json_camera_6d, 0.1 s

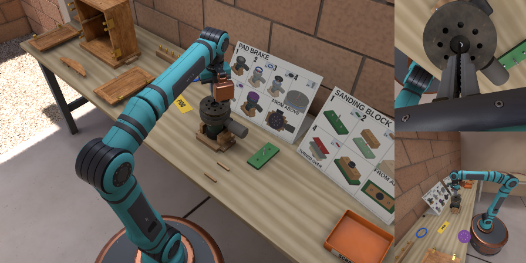R 67 -143 1304, 5 70 71, 96 -22 15, 5. Base. Camera 1084, -5 -70 -71
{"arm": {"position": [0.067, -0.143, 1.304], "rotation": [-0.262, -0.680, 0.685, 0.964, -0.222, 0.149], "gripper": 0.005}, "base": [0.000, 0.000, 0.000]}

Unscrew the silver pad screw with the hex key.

{"arm": {"position": [0.067, -0.139, 1.308], "rotation": [-0.249, -0.683, 0.686, 0.967, -0.214, 0.137], "gripper": 0.000}, "base": [0.000, 0.000, 0.000]}
